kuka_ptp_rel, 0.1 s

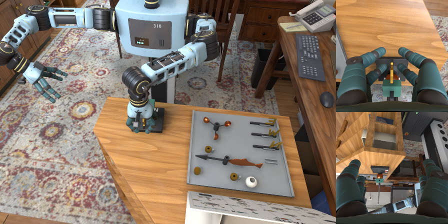R joints 117 77 -113 89 -44 94 1, 428 -333 918, -13 63 -76, -98 -21 0, 112, tips 19 -66 131, 19 66 131, -19 66 131, -19 -66 131. L joints 107 8 -104 54 110 -92 138, 571 51 903, -1 1 -100, 7 -100 -1, 22, tips 18 19 131, 19 -19 131, -19 -18 131, -19 19 131. Torso joints 543. Base. Camera 1080 208 1584, -65 -8 -75, -14 99 1

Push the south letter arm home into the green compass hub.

L: PTP_REL {A1 -1.04, A2 -1.25, A3 -0.14, A4 -2.80, A5 -0.38, A6 0.18, A7 -1.47}
L: GRIP(22.2)
